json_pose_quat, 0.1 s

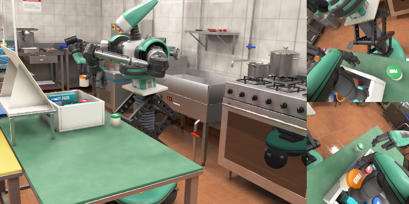R 391 9 224, 0 -5 -100, -27 96 -5, 46, tips 15 14 124, 24 74 126, 6 75 126, -10 43 56, -22 42 51. L 400 248 201, -1 1 -100, 68 73 0, 70, tips 15 -4 124, 24 -89 125, 6 -89 125, -10 -40 66, -21 -39 59. Base. Camera 1091 1772 548, -54 -81 -24, -83 55 3
{"right": {"position": [0.391, 0.009, 0.224], "rotation": [0.002, 0.136, -0.990, 0.025], "gripper": 0.046, "thumb": [0.015, 0.014, 0.124], "index": [0.024, 0.074, 0.126], "middle": [0.006, 0.075, 0.126], "ring": [-0.010, 0.043, 0.056], "little": [-0.022, 0.042, 0.051]}, "left": {"position": [0.400, 0.248, 0.201], "rotation": [0.004, -0.366, -0.930, -0.002], "gripper": 0.070, "thumb": [0.015, -0.004, 0.124], "index": [0.024, -0.089, 0.125], "middle": [0.006, -0.089, 0.125], "ring": [-0.010, -0.040, 0.066], "little": [-0.021, -0.039, 0.059]}, "base": [0.000, 0.000, 0.000]}

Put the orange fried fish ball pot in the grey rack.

{"right": {"position": [0.433, 0.044, 0.231], "rotation": [-0.004, 0.136, -0.990, 0.038], "gripper": 0.031, "thumb": [0.016, 0.032, 0.121], "index": [0.023, 0.064, 0.123], "middle": [0.006, 0.065, 0.122], "little": [-0.021, 0.042, 0.051]}, "left": {"position": [0.400, 0.249, 0.202], "thumb": [0.015, -0.005, 0.124]}}
